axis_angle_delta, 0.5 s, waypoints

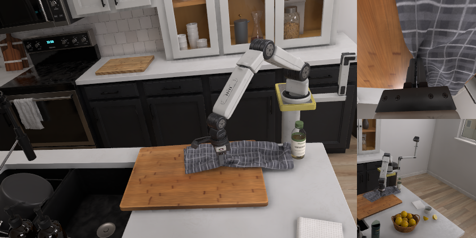R 524 -350 48, 1 0 -100, -96 -28 -1, 2. Camera 1486 -233 819, -84 -23 -49, -17 97 -16

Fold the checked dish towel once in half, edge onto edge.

position: 2.8 0.1 0.2; rotation: 0.00 0.01 -1.00 6.5; gripper: 0.0
